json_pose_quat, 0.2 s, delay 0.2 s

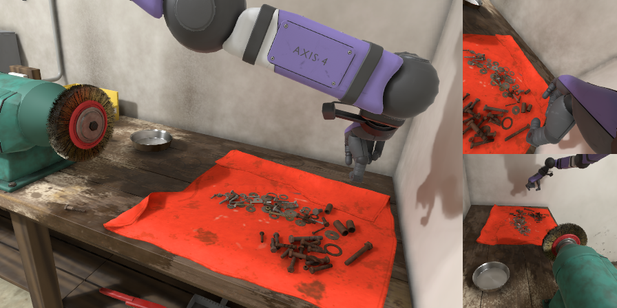R 368 480 196, 5 3 -100, -54 84 0, 24, tips 16 18 106, 16 78 105, 6 36 87, -9 31 78, -19 32 70. Base. Camera 568 -101 467, -61 68 -41, 72 69 8
{"arm": {"position": [0.368, 0.480, 0.196], "rotation": [0.029, -0.280, 0.960, 0.008], "gripper": 0.024, "thumb": [0.016, 0.018, 0.106], "index": [0.016, 0.078, 0.105], "middle": [0.006, 0.036, 0.087], "ring": [-0.009, 0.031, 0.078], "little": [-0.019, 0.032, 0.070]}, "base": [0.000, 0.000, 0.000]}

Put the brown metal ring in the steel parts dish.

{"arm": {"position": [0.369, 0.480, 0.197], "rotation": [0.028, -0.292, 0.956, 0.007], "little": [-0.018, 0.032, 0.071]}}
